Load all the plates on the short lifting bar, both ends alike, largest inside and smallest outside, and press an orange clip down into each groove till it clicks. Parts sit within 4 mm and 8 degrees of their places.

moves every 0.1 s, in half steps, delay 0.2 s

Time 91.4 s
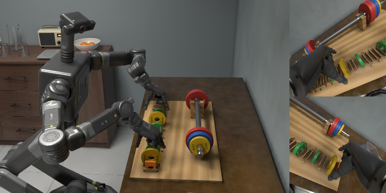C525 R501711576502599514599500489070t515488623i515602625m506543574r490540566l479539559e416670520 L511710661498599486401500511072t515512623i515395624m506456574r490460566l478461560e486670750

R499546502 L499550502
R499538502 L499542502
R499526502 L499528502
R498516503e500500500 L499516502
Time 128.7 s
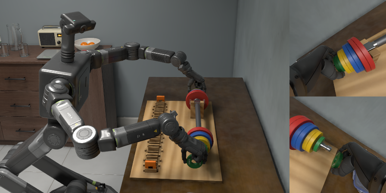C525 R547713552501599514599500489039t515511624i515583625m506545563r490543556l478541551e445674533 L569713711498599486401500511039t515491625i515418625m506455563r489457556l478458551e478663763

R508496519
R499496513
R498496508
hold
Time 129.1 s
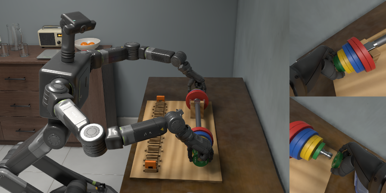C525 R551713555502599514599500488039t515511624i515583625m506545563r490543556l478541551e448674535 L569713711498599486401500511039t515491625i515418625m506455563r489457556l478458551e478663763

hold
hold
R499496506
R499496513
R500496519
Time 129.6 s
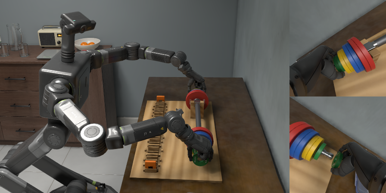C525 R551713556502599514599500488039t515511624i515583625m506545563r490543556l478541551e449674535 L569713711498599486401500511039t515491625i515418625m506455563r489457556l478458551e478663763

R499498521e509496505
R501496526e510494506
R501494529
R500496531
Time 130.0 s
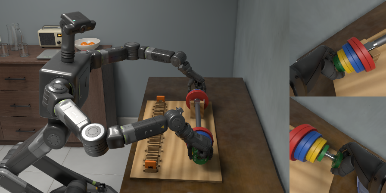C525 R551713560502599514599500488039t515511624i515583625m506545563r490543556l478541551e450673536 L569713711498599486401500511039t515491625i515418625m506455563r489457556l478458551e478663763

R501496529
R501496529
R501496529
R501494526
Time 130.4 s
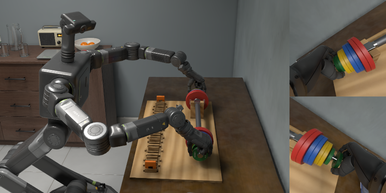C525 R552713566502599514599500488039t515511624i515583625m506545563r490543556l478541551e452674538 L569713710498599486401500511039t515491625i515418625m506455563r489457556l478458551e478663763

R499496521
R498496511
hold
hold
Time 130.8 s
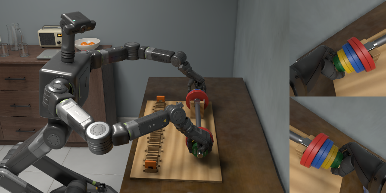C525 R552713571502599514599500488039t515511624i515583625m506545562r490543556l478541551e453674539 L569713710498599486401500511039t515491625i515418625m506455563r489457556l478458551e478663763

Rt501517498i501483498 Lt502483498i502517498
R497496501t501500500i500499500 Lt501500500i500501500
R497494501t500499500i500501500 Lt500501500i500499500
R498490499t500499500i500501500 L498490499t500501500i500499500
R497476493t500499500i500501500 L497476505t500501500i500498500
R494462487t500498500i500502500 L496462514t500502500i500498500
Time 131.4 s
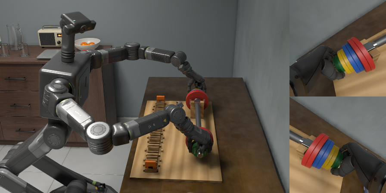C525 R552713571502599514599500488042t515509624i515586625m506545562r490543556l478541551e453674539 L569712710498599486401500511043t515493625i514416625m506455563r489457556l478458551e478663763

R489452479t500491500i500508500m500499504r500498504l500500502 L491450523502500501500t500507500i500492500m500501504r500501502l500501503
R482452475497500501500t500490500i500509500m500498507r500499504l500499503 L483448529504500500500t500507500i500491500m500500506r500502506
R465460477495500501500t500493500i500505500m500499508r500498507l501498506 L464458532i501493500m500500506r500501505l501502506
R446472482495500501500m500500506 L448472532504500500500m500500506
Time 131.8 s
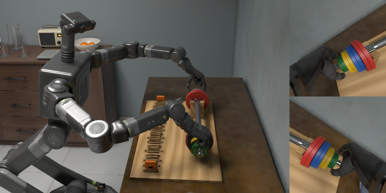C525 R551705568502599514599500488050t515503624i514591625m506544565r490542558l478541552e452670537 L568704714498599487401500511050t515498625i514410626m506456565r489458557l478459552e476660765

R423486489496500500500m500500505r500500503l500500503e443488459 L427488529505500499500m500501505r500500502l500500503
R405500495495500501500r500500502l500500502 L408500525505500499500r500500502l500500502e437494555
R395510500495500501500r500500502l500500502 L396508522507500500500m500500502
R392514505495500501500 L397512520507500500500r500500502
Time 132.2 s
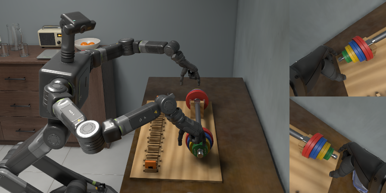C525 R538701564502600510599499488056t515499624i514594625m506543573r490541563l478540557e440668529 L555700720499600491401500511055t515501625i515406626m506457573r490459562l478460557e465658776

R395518507493500503500r500500502 L398518518506500501500l501500501
R400520508493500503500 L401520518506500501500l501500501
R410522507495500501500 L412520515506500501500r500501501
R420522506495498501500 L425520513504500500500
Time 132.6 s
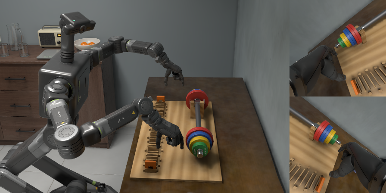C525 R516704565501600504599499488055t515499624i514594625m506543574r490541566l478540559e423667522 L533703724500600496401500511055t515501625i515406626m506456574r490459565l478461559e450659785

R443524506496498502500 L447522508504502500500r500501501
R463528504 L465528505
R483528501499500502500 L483526501502500501500
R496520500 L495520501
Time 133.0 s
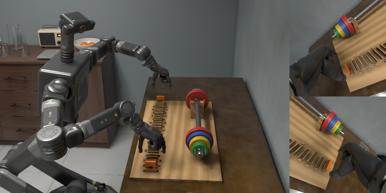C525 R501709566501600501599499489055t515499624i514594625m506543574r490541566l478540559e413666519 L519708727500600499401500512055t515501625i515406626m506456574r490460566l479461559e440660789

R500510500 L500512500
R500502500
hold
hold
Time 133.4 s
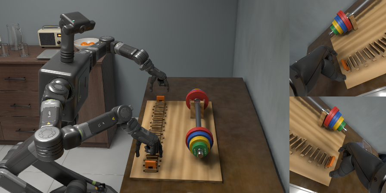C525 R499713566500600501599500489055t515499624i514594625m506543574r490541566l478540559e412666519 L518712727500600500401500511055t515501625i515406626m506456574r490460566l479461559e440660789

hold
hold
R500498500 L500498500
R502498501 L502498501
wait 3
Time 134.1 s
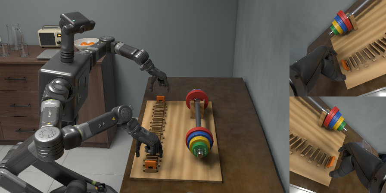C525 R500713566500600501599500489055t515499624i514594625m506543574r490541566l478540559e413667519 L518712727500600500401500511055t515501625i515406626m506456574r490460566l479461559e440660789

R498512499 L499514502
R498528499498500499500 L499532502
R498536499 L500540500
R500536500 L500540500
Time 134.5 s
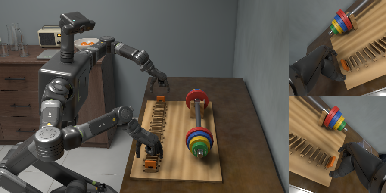C525 R500716566500600500599500489055t515499624i514594625m506543574r490541566l478540559e413667519 L518715727500600500401500511055t515501625i515406626m506456574r490460566l479461559e440661789

R500530500 L500532500
R500518500 L498520499
R498508499 L498508499
hold
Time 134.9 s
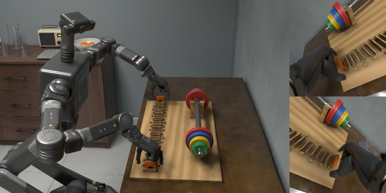C525 R500723566500600500599500489055t515499624i514594625m506543574r490541566l478540559e413669520 L518722727500600500401500511055t515501625i515406626m506456574r490460566l479461559e441662789

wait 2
Rt500505500i500495500 Lt501496500i500505500
Rt500511500i500489500 Lt501490500i500511500
Rt500512500i500488500 Lt500489500i500511500
Rt500511500i500488500 Lt500490500i500511500
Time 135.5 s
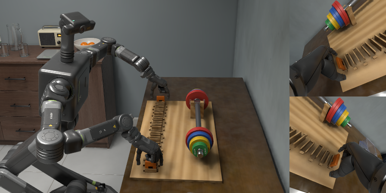C525 R500723566501600500599499489051t515501624i514591625m506543574r490541566l478540559e413669520 L518723727500600500401500511051t515499625i515408626m506456574r490460566l479461559e441662789

Rt500510500i500488500 Lt500490500i500511500
Rt500510500i500489500 Lt500490500i500512500
Rt500509500i500494500 Lt500491500i500505500
Rt500502499i501493499r500500499 Lt500499499i500506499
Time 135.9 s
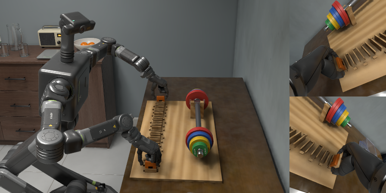C525 R500723566501600500599499489030t515515625i514576626m506543574r490541566l478540559e413669520 L518723727500600500401500511031t515485625i515423626m506456574r490460566l479461559e441662789

Rt503525494i505471491m500500498r500500498l501500499 Lt502476494i504528492m500500498r500499498l500500499
Rt505546481i508452476m500500497r500500497l501500497 Lt505455481i508548477m500500497r500500497l500500497
Rt507555472i510446467m500500497r500500497 Lt507445472i510554467m500500497l501500497
Rt507554473i509448469m500500497r500500497 L497498501i509553468m500500497r500500497
